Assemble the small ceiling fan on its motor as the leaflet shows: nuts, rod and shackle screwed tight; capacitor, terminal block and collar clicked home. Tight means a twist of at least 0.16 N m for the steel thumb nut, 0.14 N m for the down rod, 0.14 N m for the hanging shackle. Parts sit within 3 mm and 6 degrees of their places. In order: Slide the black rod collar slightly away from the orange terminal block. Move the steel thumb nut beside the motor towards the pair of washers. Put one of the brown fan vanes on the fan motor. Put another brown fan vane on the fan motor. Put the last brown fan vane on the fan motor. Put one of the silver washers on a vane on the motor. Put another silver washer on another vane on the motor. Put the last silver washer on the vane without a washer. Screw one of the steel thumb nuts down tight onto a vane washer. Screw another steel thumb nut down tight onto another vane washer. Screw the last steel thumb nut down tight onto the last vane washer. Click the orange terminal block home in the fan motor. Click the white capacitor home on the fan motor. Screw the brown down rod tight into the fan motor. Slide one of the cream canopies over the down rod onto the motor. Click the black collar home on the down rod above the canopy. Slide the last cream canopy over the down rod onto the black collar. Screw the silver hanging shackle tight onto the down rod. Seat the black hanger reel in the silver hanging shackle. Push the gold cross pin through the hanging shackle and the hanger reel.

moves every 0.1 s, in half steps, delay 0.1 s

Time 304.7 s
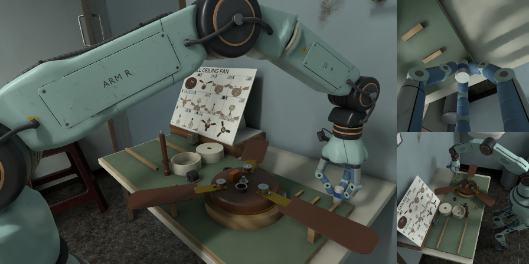C521 R580596390500600500594500466019t500482647i515509647m484509647e507496361

Rt500506497i493496496m509495495
Rt500509497i491495495m511494495
hold
Rt500507497
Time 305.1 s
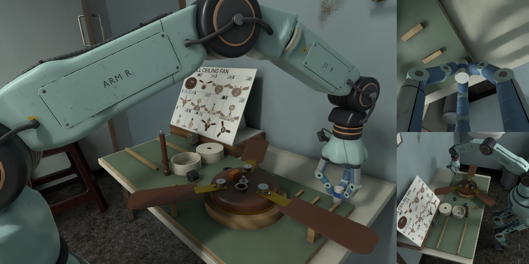C521 R580596390500600500594500466017t500483646i514508646m485509646e507496361

hold
hold
R493474499
R480450499
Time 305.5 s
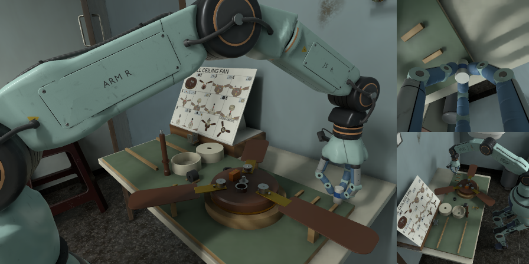C521 R580594390500600500594500466017t500483646i513508646m485509646e506494361

R453438501
R428438501
R408440500
R398444500t500508496i490493494m511492494
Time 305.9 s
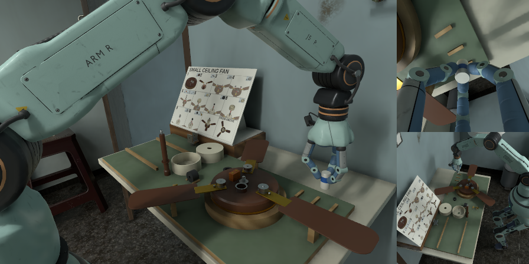C521 R563580390501600500594499466017t500483646i513508646m485509646e495475360

R395448500t500509496i489493494m512492494
R393452499t500510495i488492493m513491493
R388462499m513492493
R385478500
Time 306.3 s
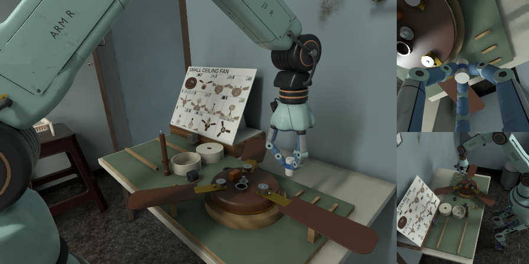C521 R542571390501600500594499466016t500483646i513508646m485508646e478458357

R395500500
R408516500
R426524499t500508497i491494495m511493495
R447522499t500507497i492494496m510494496
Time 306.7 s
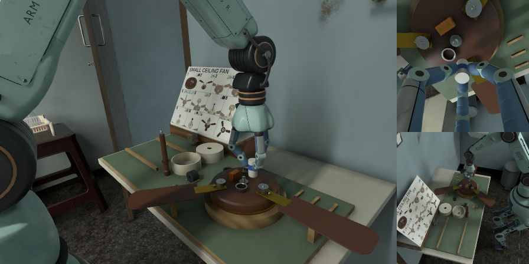C521 R522573390501600500594499466016t500483646i513508646m485508646e468451356

R473514499i493495496m509494496
hold
R500500500
hold
R500502500
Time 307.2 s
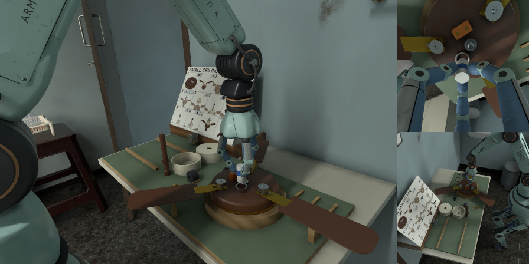C521 R518575389500600500594500466017t500483646i513508646m485508647e467451356

R500512503
R500520503
R502516501
hold
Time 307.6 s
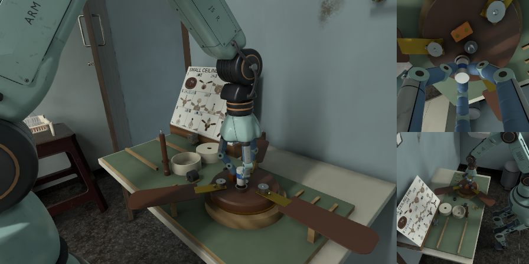C521 R519578390500600500594500466017t500483646i513508646m485508647e469452358

hold
hold
hold
R500504500
R500508500
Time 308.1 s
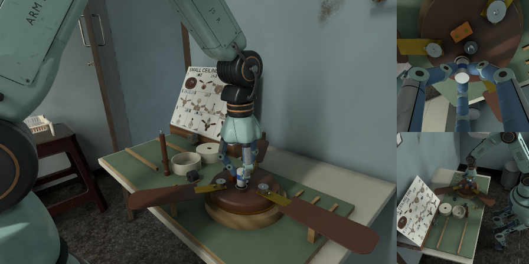C521 R519579390500600500594500466017t500483646i513508646m485508647e469452358

R499510502
R499510502
R500510500
R500512500t500509496i492493496m511493494
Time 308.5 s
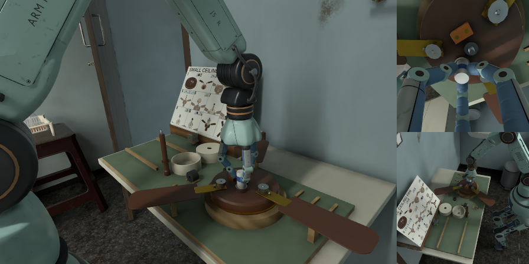C521 R519580390501600500594500466016t500483646i513508646m485508647e470453358

R500514500t500510495i490493494m513492493
R500514500t500511495i490492494
R500514500t500510495
R500516500
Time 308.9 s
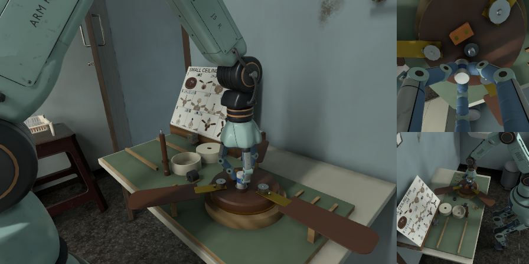C521 R519581390501600500594500466016t500483646i513507645m486508646e470453359

R500520500
R500520500
R502500501t500510496i488494494m513493493
hold
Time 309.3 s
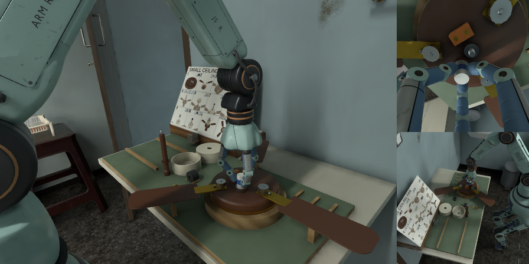C521 R519582390500600500594500466016t500483646i513507645m486508646e471454359

hold
R499502502
hold
hold
R500500500
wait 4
R500502500t500505498i493496497m508496497
Rt500501500i499500500m501500500
R499504502t500498500i502501500m498501500
Rt500496500i503502500m497502500
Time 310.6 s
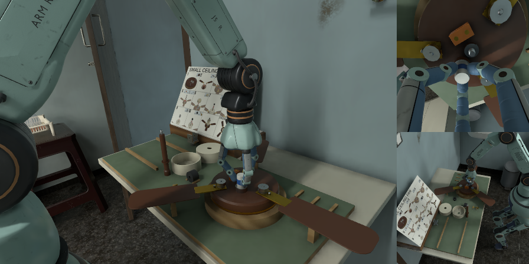C521 R519582390500600500594500466018t500482646i514508646m485509647e471454359

Rt500496500i503502500m497502500
R500500500m498501500
R500494500t500498500i504502500m497501500
R500472500500498500500t500498500m498501500
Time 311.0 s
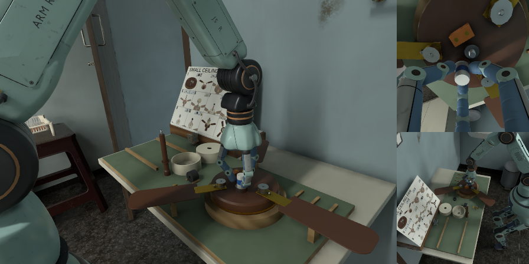C521 R518582390500600500594500466026t500478646i517510646m481511647e471454359

R496446505500494500500i503502500m498501500
R477430522499478502500i502501501m499501500
R452428544499460502500i502501501
R434434563500444500500t500499500
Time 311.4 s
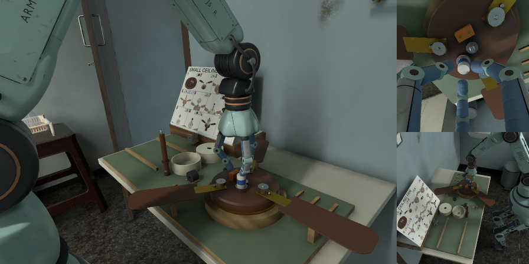C521 R515571393500600500597500477030t500477646i520512646m479512647e462448356

R426444569500436500500
R420454574500428503500
R414464577500424503500
R412476581500422503500
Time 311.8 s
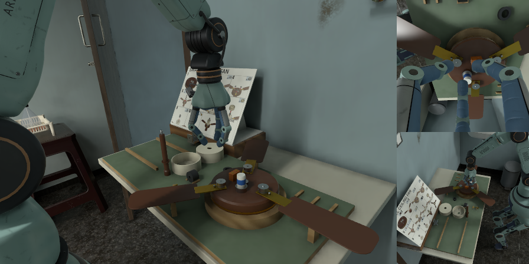C521 R498559408501600500596499527032t500476646i521512647m479512647e452444355

R412486581500422503500
R411494582500422503500
R414500582502428501500
R419504576502438501500
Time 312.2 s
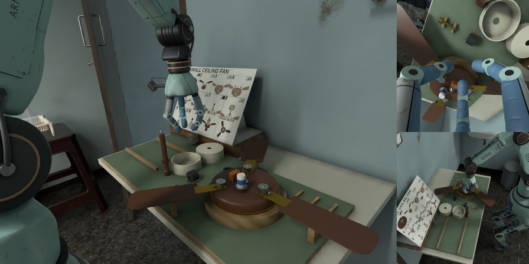C521 R479556426501600499566500575032t500476646i521512647m479512647e448446361

R425508568500450503500
R442512553500464503500
R460518537502474501500
R481514518
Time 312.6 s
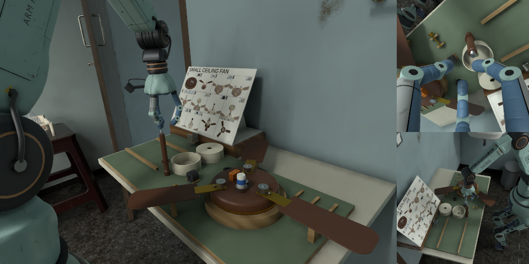C521 R464558440501600499535500594032t500476646i521512647m479512647e446449369

R494504508502496501500
hold
hold
hold
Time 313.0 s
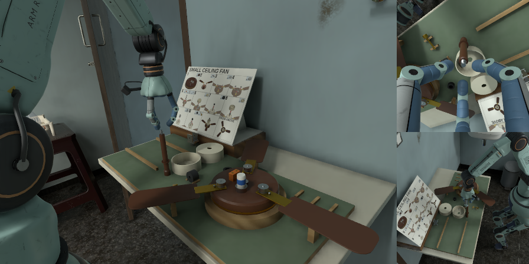C521 R463559441500600500533500594032t500476646i521512647m479512647e446449369

hold
R497522500
R496544502
R496556502
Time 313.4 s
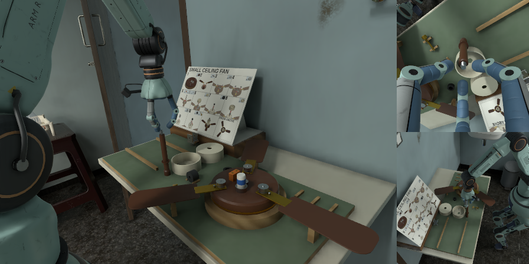C521 R462564441500600500533500594032t500476646i521512647m479512647e446451372

R499560502
R500558500
R500550500
R500540500
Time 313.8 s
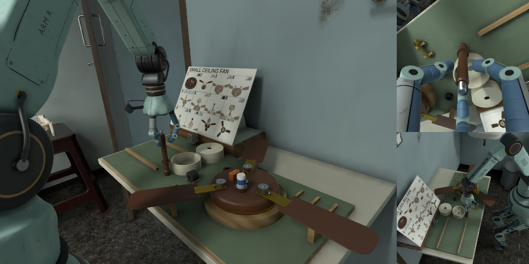C521 R462576441500600500533500594032t500476646i521512647m479512647e448455378

R498530499
R498516499
R500506500
hold
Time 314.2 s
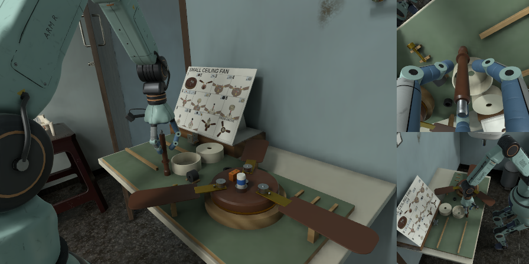C521 R462580441500600500533500594032t500476646i521512647m479512647e449457380

R500500500
Rt500504500i495497500m504498500
hold
Rm504498500
Rt500504501i495497500m504497500
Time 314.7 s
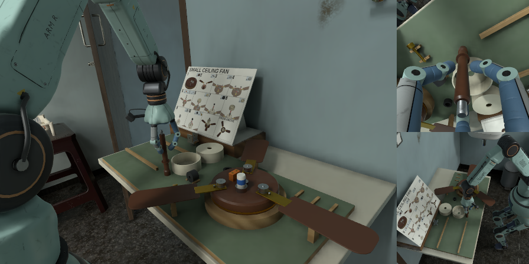C521 R462580441500600500533500594024t500480646i517510647m483510647e449457380

Rt500504501i495497500m504497500
Rt500504500i495497500m504497500
Rt500506500i495497500m505498500
Rt500502499i498499499m501500499
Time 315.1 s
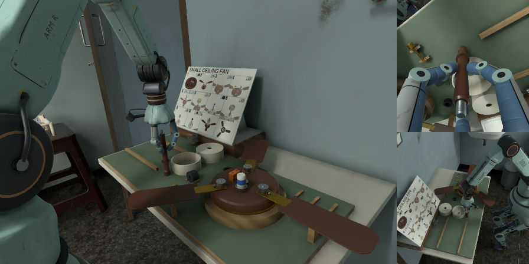C521 R462580441500600500533500594015t500484647i513507648m486508647e449457380

Rt500506497i493496495m507496496
Rt500510494i486492491m513492492
Rt500513493i483490489m517490490
hold
hold
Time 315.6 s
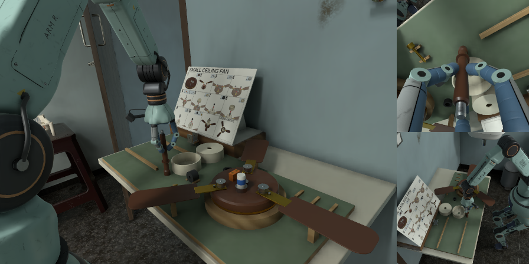C521 R462580441500600500533500594012t500485646i511507646m487507646e449457380

hold
hold
R500470500
R504440498500496500500
R521422484500478500500
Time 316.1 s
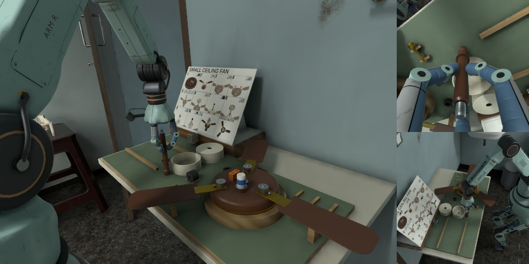C521 R462576441500600500533500594012t500485646i511507646m487507646e448454377

R542420467500456500500
R562436452500434500500
R574456444499422502500
R578468442499416502500
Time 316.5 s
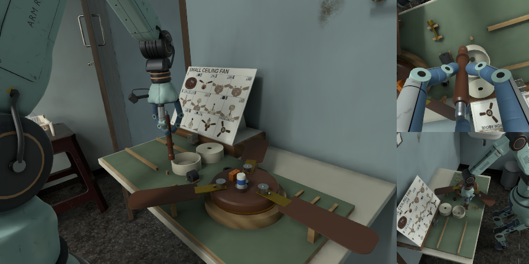C521 R475560432500600501488499599012t500485646i511507646m487507646e449448365

R575474445498414499500
R571476447498414499500
R568478447500416500500
R570480448500414500500
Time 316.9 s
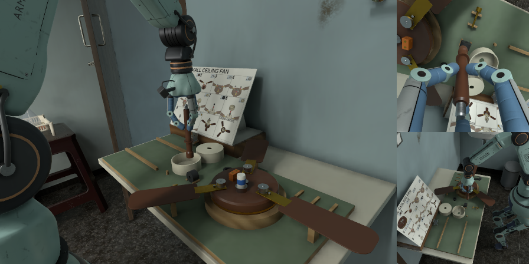C521 R489555421499600501437499578012t500485646i511507646m487507646e451445358

R570482448498414499500
R572490445498416499500
R576500443500416500500
R578510442500420500500
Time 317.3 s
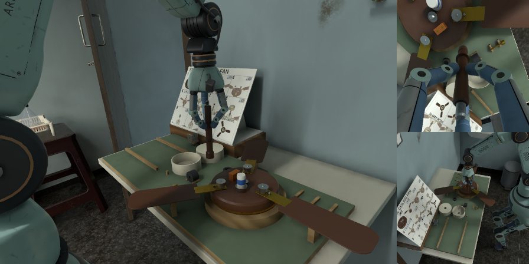C521 R506553408499600500402499518012t500485646i511507646m487507646e455445354

R575518445501426498500
R563522453500442497500
R546520465498462499500
R523512480498480499500
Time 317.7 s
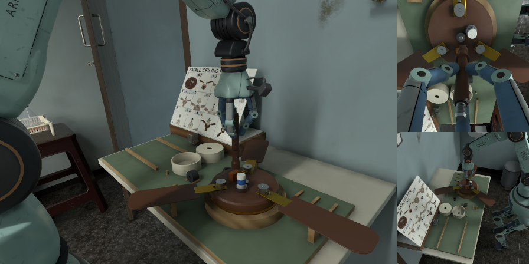C521 R519556398499600500403500477012t500485646i511507646m488507646e462447354

Ri484491491m515489490
hold
hold
R500500500
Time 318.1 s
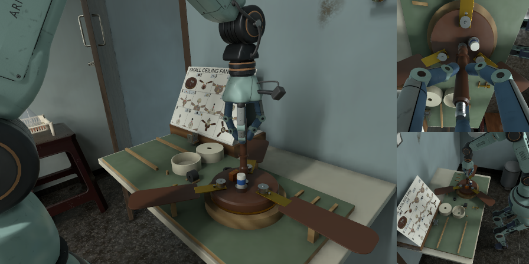C521 R521557397500600500404500472012t500485646i511507646m487507646e462447354

R502504501
R502508501
R499510502
R499510502
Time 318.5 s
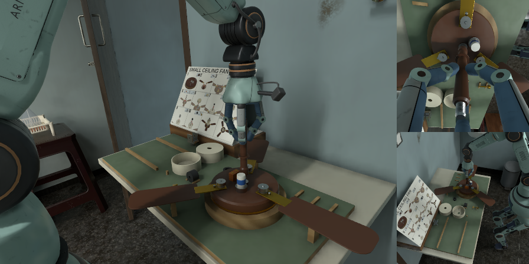C521 R521559397500600500404500472012t500485646i511507646m487507646e463448355

R500508500
R500508500
R500508500
R500508500
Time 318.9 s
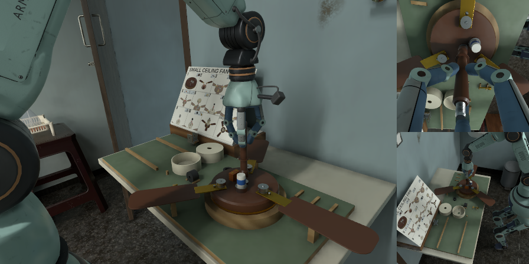C521 R521561397500600500404500472012t500485646i511507646m487507646e464449356

R500508500
R500508500
R500506500
R500504500
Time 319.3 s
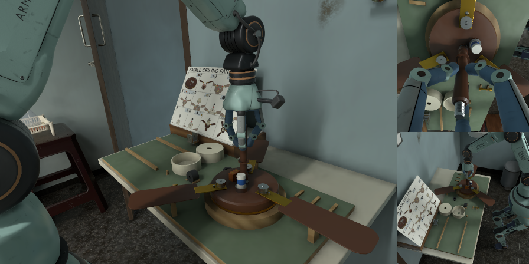C521 R521563397500600500404500472012t500486646i511507647m488507646e464449356

R502500501
hold
hold
hold
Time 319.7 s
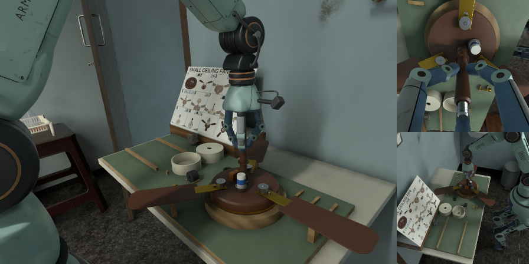C521 R521563397500600500404500472012t500485646i511507647m488507646e464449356

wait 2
R500500503500544500500t500511495
R500500503500590500500
R500500503501608498500
R500500503501612498500t500510495i484492490m513489491
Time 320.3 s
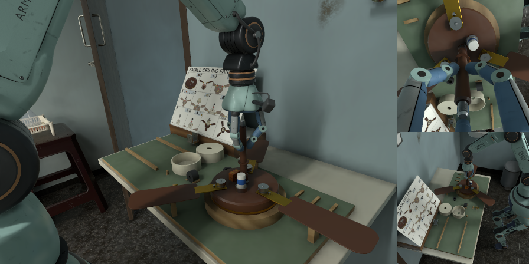C521 R521563397500600500403500523012t500485646i512506647m488508646e464449356

R503500503500612500500
R503500503500610500500
R503500503498610499500
R502500501498610499500i483494491m512489492
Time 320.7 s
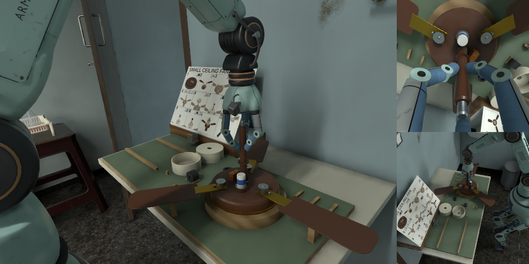C521 R521563397500600500451500587012t500485646i512506646m488507646e464449356

R502500501500610500500
R502500501500610500500
R502500501500610500500
R502500501500610500500
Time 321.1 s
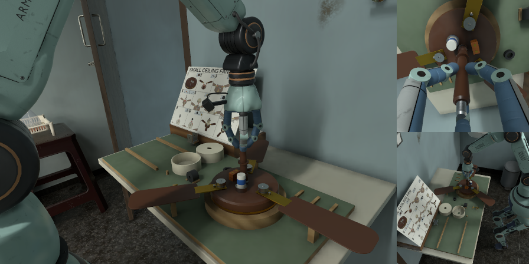C521 R521563397500600500540500592012t500485646i512506646m488507646e464449356

R502500501500608500500
R500500500498608499500
R500500500498610499500
R500500500500610500500
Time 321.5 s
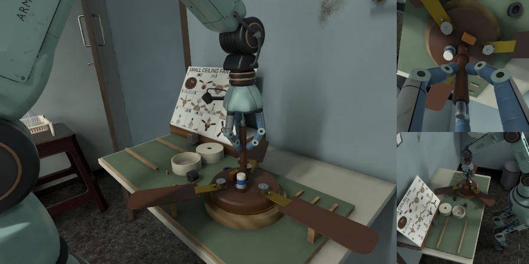C521 R521563397500600500590500543012t500484646i511506646m487507646e464449356

R500500500501610498500
R500500500498610499500
R500500500498608499500
R500500500500610500500
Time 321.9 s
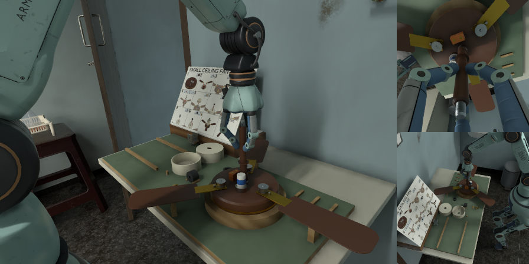C521 R521563397500600499593500463012t500485646i511506646m487507646e464449356

R499500502500608500500
R499500502498610499500
R499500502498610499500
R499500502501608498500
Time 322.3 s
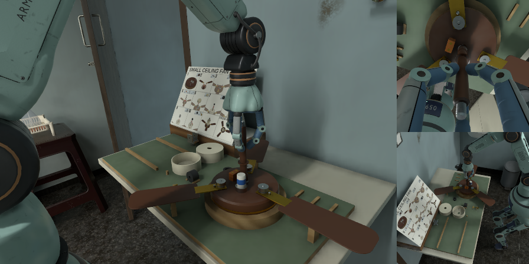C521 R521563397500600500527500404012t500485646i511507646m487507646e464449356

R499500502501608498500
R499500502498610499500
R500500503498610499500
R500500503500600500500
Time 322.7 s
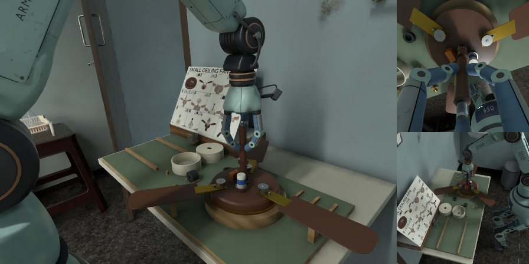C521 R521563397500600500457500410012t500485646i511507646m487507646e464449356

R500500503500562500500
R500500503500524500500
hold
hold
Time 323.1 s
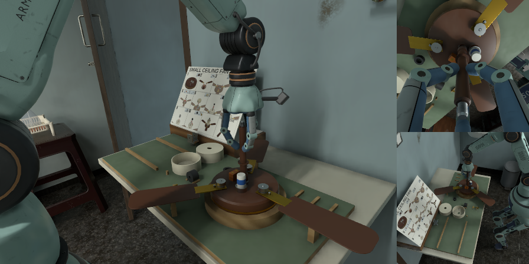C521 R521563397500600500433500426012t500485646i511507646m487507646e464449356

R500500500500500500500t500510496m513488491
hold
hold
hold
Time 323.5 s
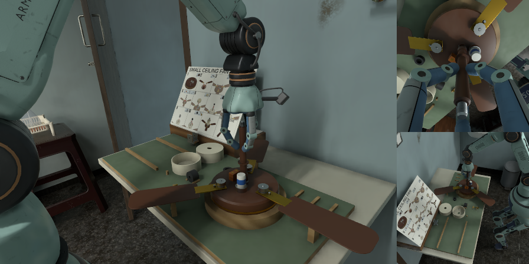C521 R521563397500600500433500426012t500485646i511507646m487507646e464449356

R500500500
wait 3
R500500500500498500500i486493491m513489491
R500500503500488500500t500505498i493497496m506495496
R502500504500472500500t500499500i501500500m500501500
R502500504500438500500t500497500i502501500m498501500
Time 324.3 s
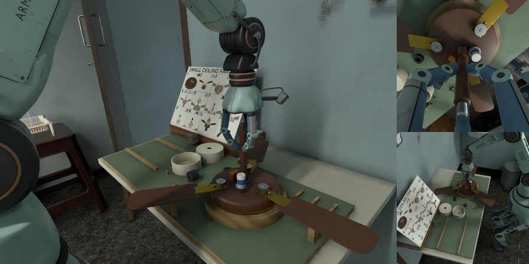C521 R521563397500600500446500416015t500484646i512509647m486508646e464449356

R500502503500408500500t500496500i503500500m498501500
R499502502502394501500
R500500500502390501500t500499500m499501500
R501500498500392500500
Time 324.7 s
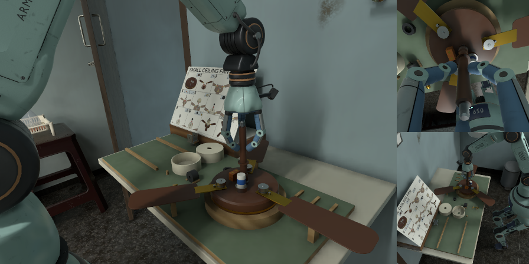C521 R521563397500600500511500401019t500481646i515508647m484508646e464449356

R500500500500390500500i501501500
R500500500502392501500i502501500
R500500500502392501500
R500500500500392500500
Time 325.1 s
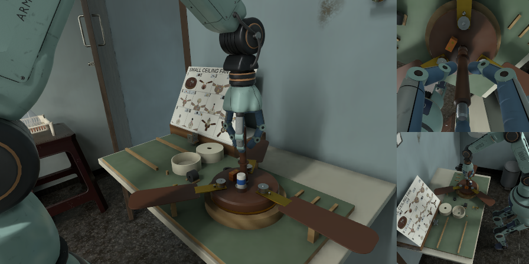C521 R521563397500600500586500449021t500481646i516509647m484509646e464449356

R500500500500392500500m500501500
R500500500500392500500
R500500500500390500500
R500500500502390501500
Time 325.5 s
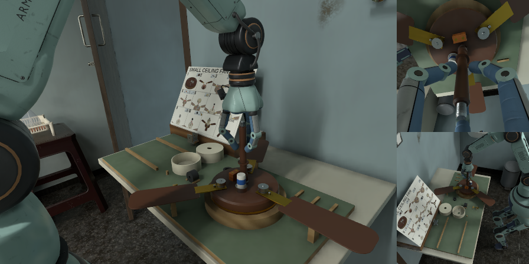C521 R521563397501600500598499518021t500481646i516509647m484510646e464449356

R500500500500390503500
R500500500500390500500
R500500500500392500500
R500500500500392500500
